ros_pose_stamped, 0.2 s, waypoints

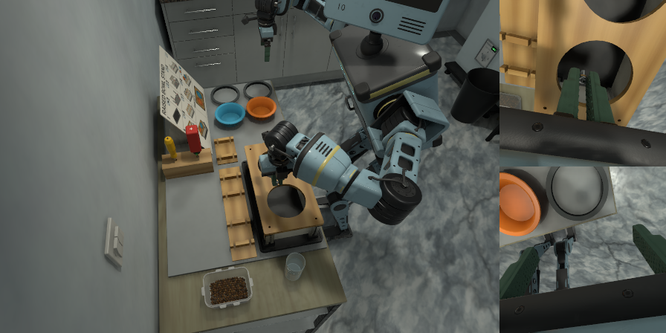R 415 -326 1054, 1 0 -100, 0 -100 0, 110. L 468 335 1028, 0 0 -100, -100 -7 0, 10. Base. Camera 600 867 1858, -5 -59 -81, -99 11 -2
right_pose: {position: {x: 0.4146, y: -0.3262, z: 1.0539}, orientation: {x: -1.000, y: -0.001, z: -0.003, w: 0.002}}
right_gripper: {position: 0.1100}
left_pose: {position: {x: 0.4681, y: 0.3352, z: 1.0278}, orientation: {x: 0.731, y: -0.682, z: 0.002, w: 0.001}}
left_gripper: {position: 0.0097}
base: {forward: 0.0000, left: 0.0000, turn_left: 0.000}

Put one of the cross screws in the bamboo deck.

right_pose: {position: {x: 0.4147, y: -0.3262, z: 1.0538}, orientation: {x: -1.000, y: -0.001, z: -0.003, w: 0.002}}
left_pose: {position: {x: 0.4845, y: 0.3871, z: 1.0318}, orientation: {x: 0.734, y: -0.679, z: 0.000, w: -0.003}}
left_gripper: {position: 0.0000}
